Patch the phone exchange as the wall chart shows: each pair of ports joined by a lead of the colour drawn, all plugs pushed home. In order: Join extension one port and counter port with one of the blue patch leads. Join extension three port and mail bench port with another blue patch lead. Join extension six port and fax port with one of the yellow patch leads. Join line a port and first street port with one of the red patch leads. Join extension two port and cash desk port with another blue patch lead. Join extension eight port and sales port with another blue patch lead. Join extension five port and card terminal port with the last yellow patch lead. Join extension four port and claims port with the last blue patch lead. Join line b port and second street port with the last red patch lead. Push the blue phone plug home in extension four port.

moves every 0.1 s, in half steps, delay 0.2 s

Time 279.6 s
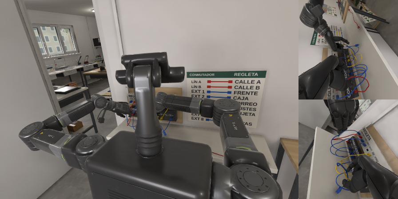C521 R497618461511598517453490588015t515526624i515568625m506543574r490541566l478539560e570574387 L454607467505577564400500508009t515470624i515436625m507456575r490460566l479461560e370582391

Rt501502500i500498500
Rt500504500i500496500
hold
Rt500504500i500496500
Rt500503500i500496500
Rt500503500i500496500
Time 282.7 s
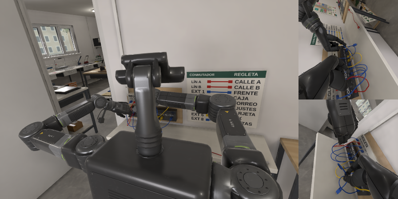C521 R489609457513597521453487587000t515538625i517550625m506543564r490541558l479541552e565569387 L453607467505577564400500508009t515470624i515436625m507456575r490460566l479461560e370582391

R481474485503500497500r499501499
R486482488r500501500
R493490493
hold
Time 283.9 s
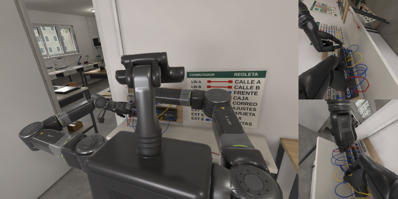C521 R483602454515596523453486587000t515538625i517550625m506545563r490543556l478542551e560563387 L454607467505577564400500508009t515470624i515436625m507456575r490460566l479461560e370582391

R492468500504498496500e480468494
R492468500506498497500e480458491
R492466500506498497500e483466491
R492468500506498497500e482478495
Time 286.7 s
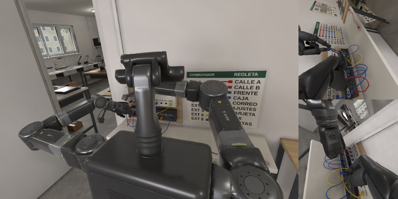C521 R482590455517595525455485588000t515538625i517551625m506545563r490543556l478542551e555554385 L453607467505577564400500508009t515470624i515436625m507456575r490460566l479461560e370582391

R499546470494504503500
R501546472
R502546476
R502546479
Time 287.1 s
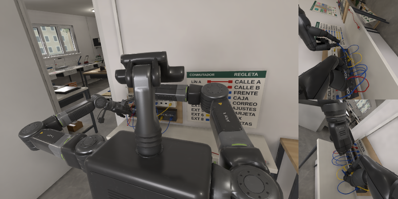C521 R481599449515597518460489591000t515538625i517550625m506545563r490543556l478542551e556557386 L453607467505577564400500508009t515470624i515436625m507456575r490460566l479461560e370582391

R502546484e504516504
R504546490e501516504
R504538496
R506530497
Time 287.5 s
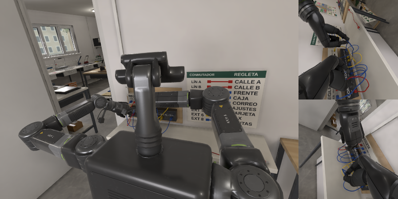C521 R481609446515597518460489591000t515538625i517550625m506545563r490543556l478542551e559561387 L453607467505577564400500508009t515470624i515436625m507456575r490460566l479461560e370582391

R504518499
R503508497
hold
R500498497
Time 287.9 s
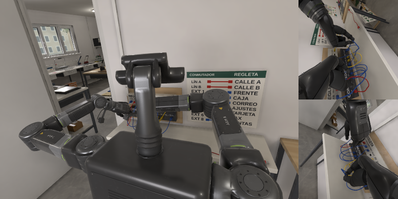C521 R482615446515597518460489591000t515538625i517550625m506545563r490543556l478542551e559564387 L453607467505577564400500508009t515470624i515436625m507456575r490460566l479461560e370582391

R501498499
Ri504480491
R503500497t501514495i502489495m500500502r500500502l500499501
R502502496t500499498i500505499m500499507r500499504l501499503
R499504493t500488499i499515500m500498508r500499506l501497506
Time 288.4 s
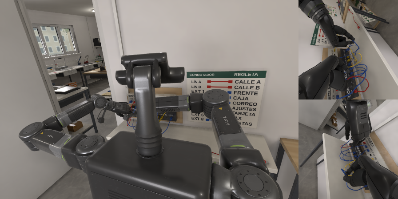C521 R481615446515597518460489591000t515538625i517551625m506545563r490543556l478542551e559564387 L453607467505577564400500508009t515470624i515436625m507456575r490460566l479461560e370582391

R497506491t500485500i498517500m500499506r500499504l501498507e496516504
R497506491e501524504
R499504493t500495500i499505500m500500502r500500502e497524506
R502500496m500500502
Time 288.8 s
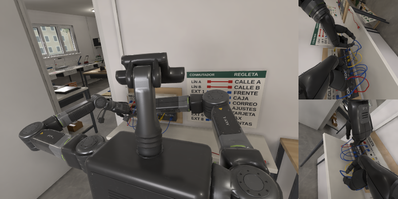C521 R481616445515597518460489591008t515530624i516563625m506543571r490541562l479539557e559565388 L453607467505577564400500508009t515470624i515436625m507456575r490460566l479461560e370582391

R501494499m500500502r500500502l500500501
R506482503m500501502r500500502
R507472504
R510462507r500499501
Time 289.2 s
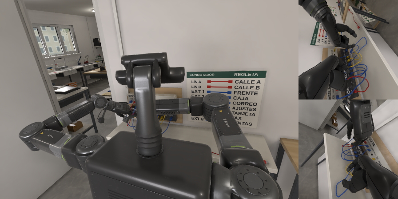C521 R481617445515597518460489591015t515525624i515568625m506543573r490541564l479539559e560568388 L454607467505577564400500508009t515470624i515436625m507456575r490460566l479461560e370582391

R510460507r500499501e497472494
R511464509e497472494
R508472506e499482496
Re500492497
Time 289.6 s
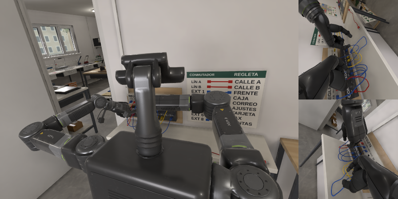C521 R482611446515597518460490591016t515525624i515568625m506544574r490541565l479539560e560565387 L454607467505577564400500508009t515470624i515436625m507456575r490460566l479461560e370582391

R501492499
hold
hold
hold
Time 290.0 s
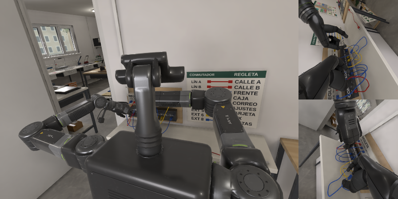C521 R483607447515597518460489591016t515525624i515568625m506544574r490540566l479539560e560562387 L453607467505577564400500508009t515470624i515436625m507456575r490460566l479461560e370582391

hold
hold
hold
hold
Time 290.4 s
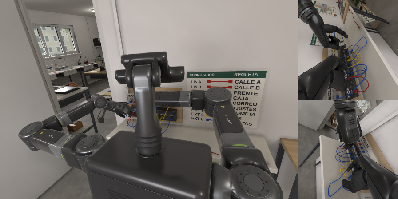C521 R483607447515597518460489591016t515525624i515568625m506544574r490540566l479539560e560562387 L453607467505577564400500508009t515470624i515436625m507456575r490460566l479461560e370582391

R508504503500488497500
R517510509503472494500
R528520515504454490500
R536528518507442487500
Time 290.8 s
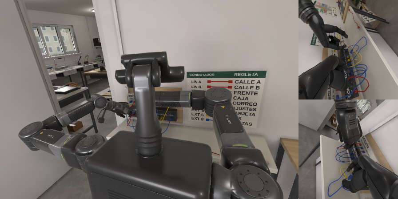C521 R483608448515597518457490590016t515525624i515568625m506544574r490540566l479539560e561562387 L453607467505577564400500508009t515470624i515436625m507456575r490460566l479461560e370582391

R539534521507434485500
R539532524507432485500
R539530524507432485500
R538530522507436485500
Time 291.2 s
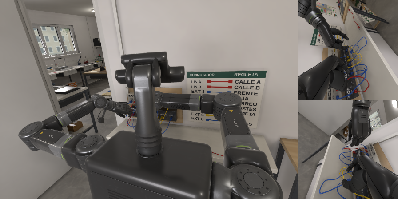C521 R489612451515595526431491571016t515525624i515568625m506544574r490540566l479539560e571569386 L454607467505577564400500508009t515470624i515436625m507456575r490460566l479461560e370582391

R532532519507448487500
R524532516506462492500
R517532512503478494500e497524503
R510530507
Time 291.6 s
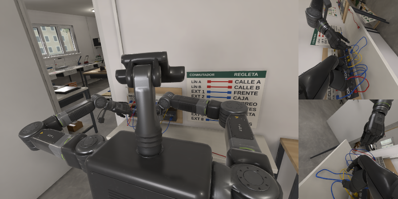C521 R497620457510592538405498530016t515525624i515568625m506544574r490540566l479539560e576578385 L454607467505577564400500508009t515470624i515436625m507456575r490460566l479461560e370582391

R506530506
R504528507
R504526507
R504518504
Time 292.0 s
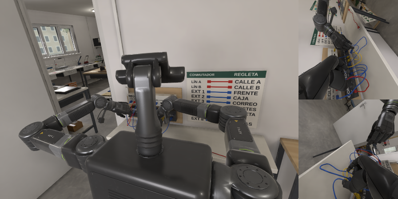C521 R499627460509591539402501520016t515525624i515568625m506544574r490540566l479539560e575582385 L453607467505577564400500508009t515470624i515436625m507456575r490460566l479461560e370582391

R503510500
hold
hold
hold
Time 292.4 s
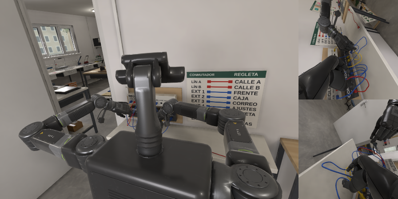C521 R499631461509592539402501520016t515525624i515568625m506544574r490540566l479539560e575585385 L454607467505577564400500508009t515470624i515436625m507456575r490460566l479461560e370582391

hold
Rt500504500i500495500
hold
Rt500504500i500495500
Rt500504500i501495500
Ri501495500
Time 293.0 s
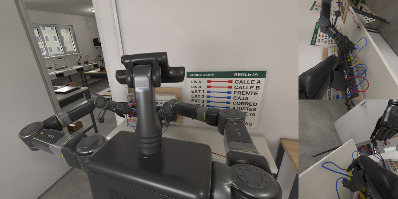C521 R499631461509591539402501520012t515528624i515565625m506544574r490540566l479539560e575585385 L454607467505577564400500508009t515470624i515436625m507456575r490460566l479461560e370582391

Rt500503500i501495500
Rt499504500i500495500
Rt500504500i500495500
Rt500504500i500495500
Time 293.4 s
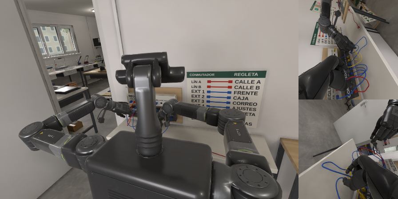C521 R499631461509591539402501520005t515532624i516559626m506544574r490540566l479539560e575585385 L454607467505577564400500508009t515470624i515436625m507456575r490460566l479461560e370582391

Rt500504500i501494500
Rt500504500
Rt500504500i501495499
Rt500505500i501494498
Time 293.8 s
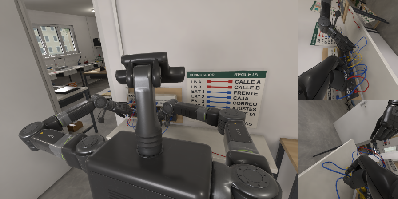C521 R499631461509591539402501520000t515536624i516554626m506544574r490540566l479539560e575585385 L454607467505577564400500508009t515470624i515436625m507456575r490460566l479461560e370582391

Rt500506499
Rt500507500
Rt500506498i500496499
Rt501512496i502489496m500500498r500500498l500500498
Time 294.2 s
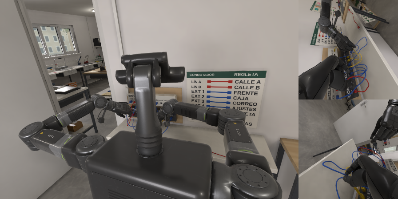C521 R499631461509591539402501520000t515538625i517552626m506544574r490540566l479539560e575585385 L454607467505577564400500508009t515470624i515436625m507456575r490460566l479461560e370582391

R500496497t501518493i503481493m500500497r500500497l501500497
R502488496t502520492i504480492m500500497
R503476492m500500497r500500497l501501497
R503466489m500500497r500500497
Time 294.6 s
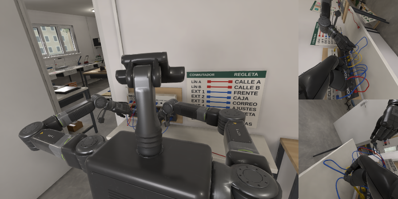C521 R499631461509591539402501520000t515540625i517552626m506544573r490540565l478539559e575585385 L454607467505577564400500508009t515470624i515436625m507456575r490460566l479461560e370582391

R502462484m500500497l501500498
R499462479501502501500m500500497r500500497l500500498
R499470470501506501500m500500497l500500498e517470492
R497482456499510501500m500500497r500501497l500500498
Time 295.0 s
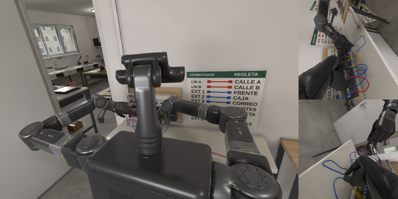C521 R500626460509591540402501520000t515538625i517551625m506544569r490540561l479540555e576582385 L454607467505577564400500508009t515470624i515436625m507456575r490460566l479461560e370582391

R496490446500514500500m500500497l500501498
R496498440500518500500m500500497
R501504443499520501500m500501498r499501499
R514512451497526503500l500501499
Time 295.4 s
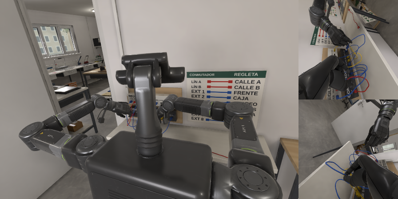C521 R499622452511591539404500527000t515538625i517551625m506544565r490541558l479540553e581577383 L454607467505577564400500508009t515470624i515436625m507456575r490460566l479461560e370582391

R533522463494536503500m500501499
R549530473494542503500r500501499l500501499
R556534477493544504500
R554536484494542503500r500501499
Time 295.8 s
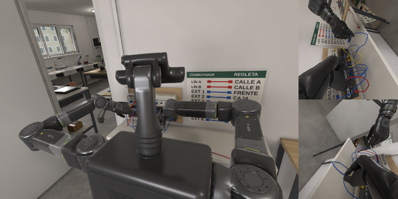C521 R502624442517592535410499544000t515538625i517551625m506545563r490542557l478541551e586574380 L453607467505577564400500508009t515470624i515436625m507456575r490460566l479461560e370582391

R548536493496538501500
R540536504496532501500
R534538512499524501500e500518500
R526532516500518500500
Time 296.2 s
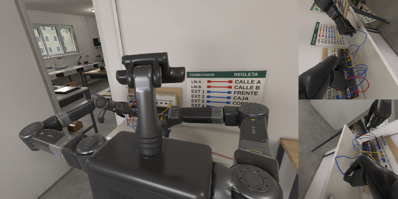C521 R513632439523594526427499568000t515538625i517551625m506545563r490543556l478542551e591578377 L454607467505577564400500508009t515470624i515436625m507456575r490460566l479461560e370582391

R521522513500514500500
R513514507500508500500
hold
R501500499
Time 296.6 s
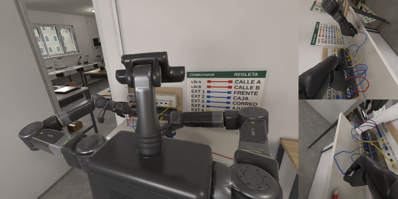C521 R518638441526594521437500577000t515538625i517551625m506545563r490543556l478542551e591581377 L453607467505577564400500508009t515470624i515436625m507456575r490460566l479461560e370582390

hold
hold
R503502497503500506500
R503506497504502510500
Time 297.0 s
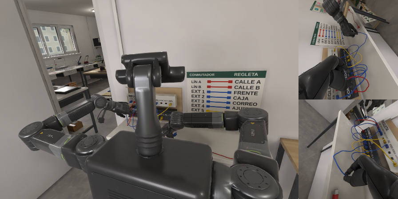C521 R519640442527594521438500579000t515538625i517551625m506545563r490543556l478542551e591582377 L453607467505577564400500508009t515470624i515436625m507456575r490460566l479461560e370582391

R507514499507502519500
R507518499509500524500
R507522499509500527500
R507520499509502527500
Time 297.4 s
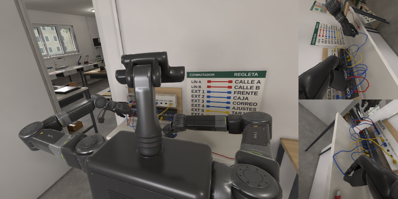C521 R519641443520595523439494579000t515538625i517551625m506545562r490543556l478542551e594585375 L453607467505577564400500508009t515470624i515436625m507456575r490460566l479461560e370582391

R506518500509502524500
R504514499508500517500
R501506499504500510500
R501504499501500504500
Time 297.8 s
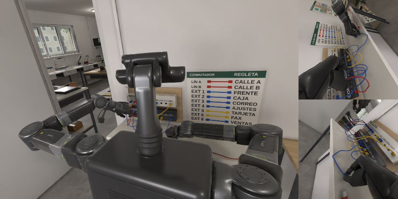C521 R520646443502595530443476579000t515538625i517551625m506545562r490543556l478542551e600596369 L454607467505577564400500508009t515470624i515436625m507456575r490460566l479461560e370582391

hold
hold
hold
Rt502513495i502490496m500499503r500499502l500499501
Rt501499498i500505499m500498507r500498507l501499503
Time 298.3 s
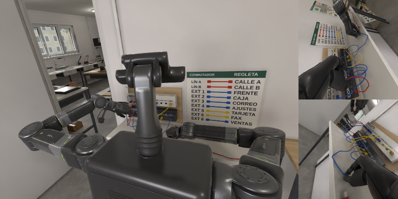C521 R520646443499595531443473578000t515538625i517551625m506545562r490543556l478542551e601598367 L453607467505577564400500508009t515470624i515436625m507456575r490460566l479461560e370582390

Rt500489499i498518501m500499507r500498506l501498507
Rt500486500i498517500m500499508l501499505
Rt500484501i498514500m500499504r500500502l500499502
Rt501485501i500504499m500499503r500500502l500500502
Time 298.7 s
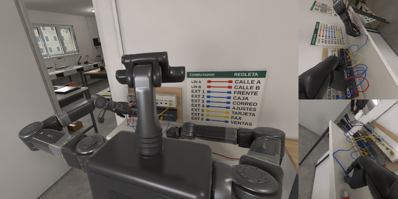C521 R520647443499595531443474578000t515538623i516556625m506543568r490541561l479540554e601598367 L453607467505577564400500508009t515470624i515436625m507456575r490460566l479461560e370582390

Rt501486501m500501502r500500502
Rt502487501i500499500r500500502
Rt502488502r500500502l500500501
hold
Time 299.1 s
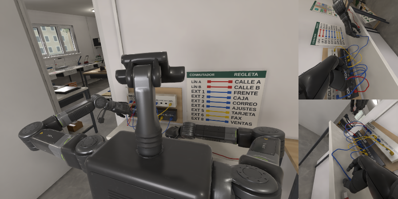C521 R519646443499595531443473578013t514528623i515569625m507543574r490540564l478540558e601598367 L453607467505577564400500508009t515470624i515436625m507456575r490460566l479461560e370582390

R504502496
R504498496t502490502l501499501
R503484497t502491502e501480504
R504468499500500494500
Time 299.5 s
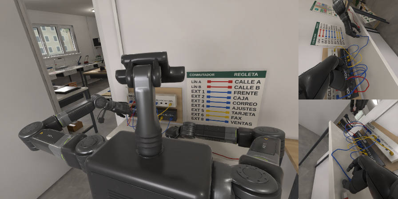C521 R519646443499595531443473578017t515524623i515568625m507544574r490540566l478540559e601598367 L453607467505577564400500508009t515470624i515436625m507456575r490460566l479461560e370582391

R507462504502498482500t500500501
R511468506505494468500t499507500
R515480510505492453500t499508499
R520488512507490446500t499507499
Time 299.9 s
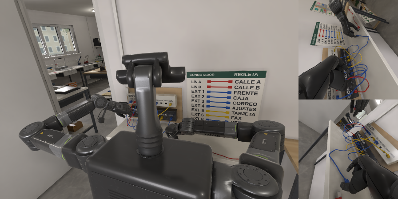C521 R521641444506595532441478578023t516518625i515568625m507544574r490540566l479539560e601592369 L454607467505577564400500508009t515470624i515436625m507456575r490460566l479461560e370582391

R517490512507492452500
R513492507505494465500
R508494503503496480500
hold
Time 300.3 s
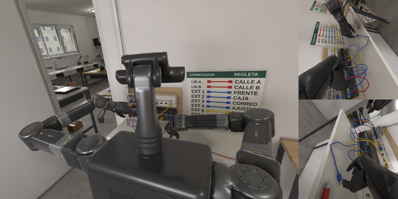C521 R525638447535586537432496573016t515525624i515568625m507544574r490540566l479539560e595582374 L453607467505577564400500507009t515470624i515436625m507456575r490460566l479461560e370582390

hold
hold
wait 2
R499500499500508500500
R500502500500518500500
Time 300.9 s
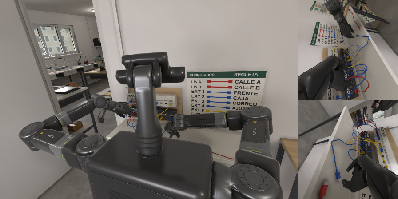C521 R526638447539584538431499572015t515526624i515568625m507544574r490540566l479539560e593580376 L454607467505577564400500508009t515470624i515436625m507456575r490460566l479461560e370582391

R499504501500534500500e464502523
R500506506499546499500
R497508506499552499500
R498508507500552500500
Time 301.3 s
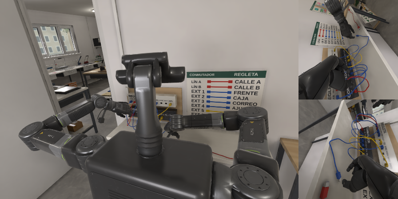C521 R526638447542584535437499578015t515526624i515568625m507544574r490540566l479539560e590581378 L454607467505577564400500508009t515470624i515436625m507456575r490460566l479461560e370582391

R498506504500542500500
R500502503500530500500
R501500499500516500500
hold
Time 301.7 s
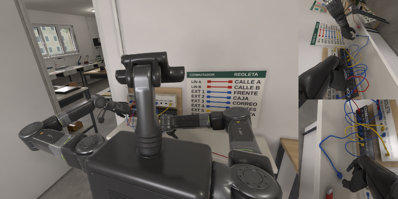C521 R526640448551584518468500595015t515526624i515568625m507544574r490540566l479539560e579583384 L453607467505577564400500507009t515470624i515436625m507456575r490460566l479461560e370582391

hold
hold
R500504497501496499500
R499514496501492499500e504500499
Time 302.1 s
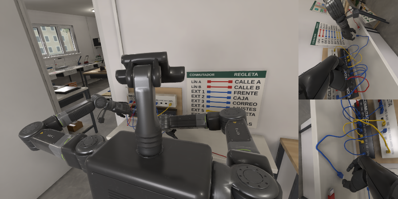C521 R526641448553584512477500597015t515526624i515568625m507544574r490540566l479539560e577584385 L454607467505577564400500508009t515470624i515436625m507456575r490460566l479461560e370582391

R500526494500488500500
R502532496500490500500
R502528496500494500500
R503520497
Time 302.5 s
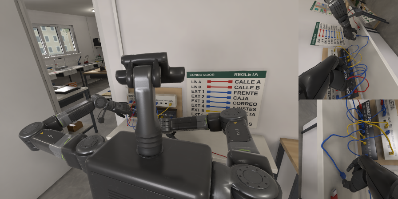C521 R526644448553584515473500596015t515526624i515568625m507544574r490540566l479539560e577584384 L453608467505577564400500508009t515470624i515436625m507456575r490460566l479461560e370582391

R501510499
hold
hold
Rt502500500
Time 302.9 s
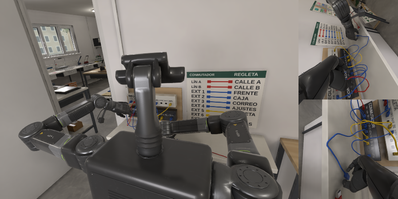C521 R525647448552584516470500595015t514526624i515568625m507544574r490540566l479539560e578587384 L453607467505577564400500508009t515470624i515436625m507456575r490460566l479461560e370582391

hold
Rt502505500i501496500
Rt501510500i501490500
Rt502515496i502486496m500500499r500500499l500501499
Rt504530488i505470487m500500497r500500497l500500497
Rt506538479i509461477
R503504494t505536481i507464480m500500497r500500497l501500497
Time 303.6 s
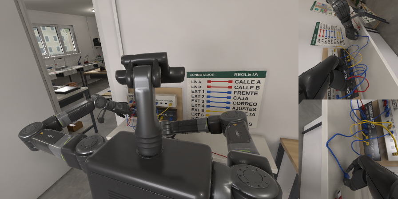C521 R525647448552584517470499595008t514531624i515565626m507544574r490540566l479539560e578587384 L453607467505577564400500508009t515470624i515436625m507456575r490460566l479461560e370582391

R500500494t506534482m500500497r500500497l501501497
R502490496m500500497
R499474493m500500497r500500497l500500498
R495456489t507529486i506470485m500500497r500501497l500500498
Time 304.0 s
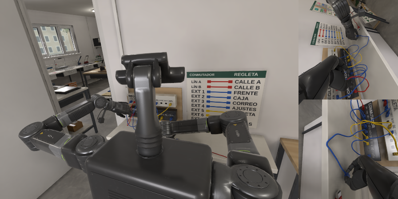C521 R525648448552584517470499595000t513537622i516560624m507544571r490540562l479539556e578587384 L453607467505577564400500508009t515470624i515436625m507456575r490460566l479461560e370582391

R488442481500498500500t506522491i504478491m500500497l500500498e500464500
R481434474501494499500t505514495i502485495m500500497r500501497l500501498e497458500
R473430468503484497500t505513495i502486495m500500497l500501498e499454499
R465432467504472493500t504513496i502487495m500500497r500501498
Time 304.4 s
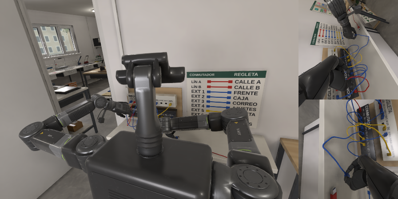C521 R524640446552584516470500595000t514536623i516559624m507544567r490541558l479540553e578583384 L454607467505577564400500508009t515470624i515436625m507456575r490460566l479461560e370582391

R461434471504458490500t502512496m500501498l500501499
R458432482506448489500t501513496i502486495r499501499
R460428496506444489500t502516494i503484494r499502499
R469424513506446492500t502517494i503483494
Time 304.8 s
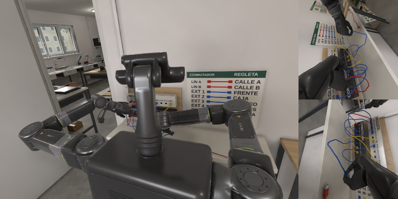C521 R517627441552581528453499588002t516535623i516560625m507544563r490542556l478541551e579574383 L453607467505577564400500508009t515470624i515436625m507456575r490460566l479461560e370582391

R479416531504452496500t502522491i504479491r500501500e520458481
R489408546501456499500t503526488i505475488e516460482
R494410555499462501500t503529487i505472486e509464486
R500422558500468503500t504531484i506469483
